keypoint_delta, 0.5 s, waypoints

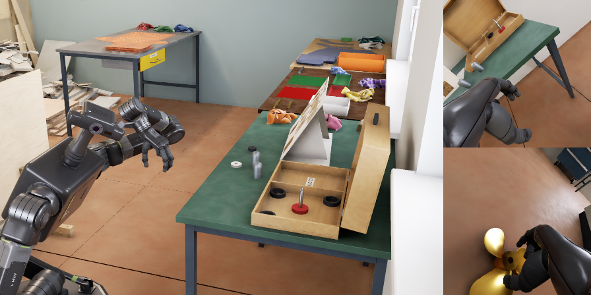R -572 1486 1152, 0 100 0, -8 0 -100, 40, tips 15 9 124, 15 84 125, 6 43 74, -10 40 66, -21 39 59. L -223 711 1653, 0 100 0, -92 0 39, 65, tips 15 -7 125, 24 -86 126, 6 -87 125, -10 -40 66, -21 -39 59. Base. Camera 1556, 1 36 93, 100 -2 0

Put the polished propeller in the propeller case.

R500511500502499496499499505t500500500i500500500m500500500r500500500l500500500 L500500500496500502504500499t500499500i500500500m500500501r500500500l500500500 B500500500
